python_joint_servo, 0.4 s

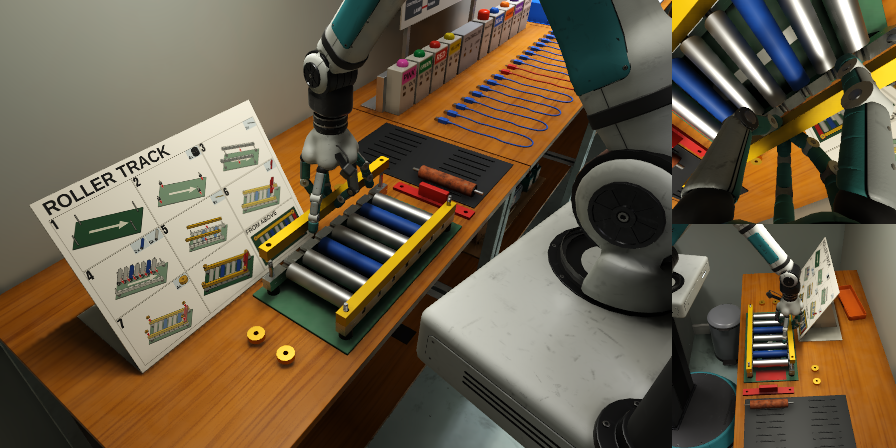R joints -1 31 112 2 37 -14, 553 11 107, 0 2 -100, 98 22 0, 15, tips 0 -17 145, 89 -29 145, 8 12 145, -9 12 145, -89 -29 145. Torso joints 780. Base. Camera -41 501 662, 60 -50 -63, -65 -76 -1
arm.servo_j([-0.010, 0.548, 1.946, 0.036, 0.650, -0.237])
arm.gripper.move(0.015)
arm.move_thumb(0.000, -0.017, 0.145)
arm.move_index(0.089, -0.029, 0.145)
arm.move_middle(0.008, 0.012, 0.145)
arm.move_ring(-0.009, 0.012, 0.145)
arm.move_little(-0.089, -0.029, 0.145)
torso.move(0.780)
base.move(0.000, 0.000, 0.000)

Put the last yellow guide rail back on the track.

arm.servo_j([-0.010, 0.565, 1.948, 0.037, 0.631, -0.238])
arm.gripper.move(0.016)
arm.move_thumb(0.000, 0.015, 0.119)
arm.move_middle(0.002, -0.016, 0.126)
arm.move_ring(-0.003, -0.016, 0.126)
arm.move_little(-0.090, -0.029, 0.145)
